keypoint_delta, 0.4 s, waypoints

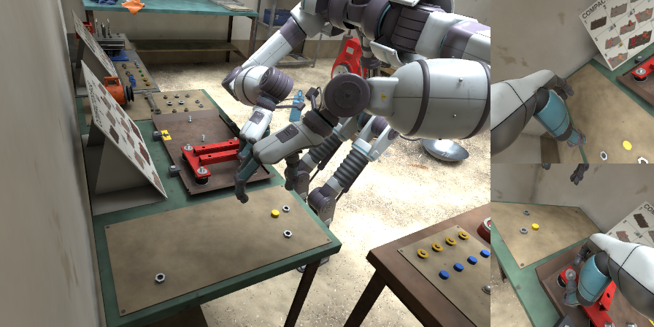R 85 558 824, 0 100 0, -58 -1 -81, 23, tips 24 28 134, 25 89 135, 9 54 93. L 100 433 538, 0 100 0, 93 0 36, 97, tips 22 0 153, 33 -117 155, 9 -116 155. Base. Camera 608, 7 57 82, 99 -12 0

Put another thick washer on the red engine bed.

R470458536502501505498501497t500500500i500500500m500500500 L500500500t500500500i500500500m500500500
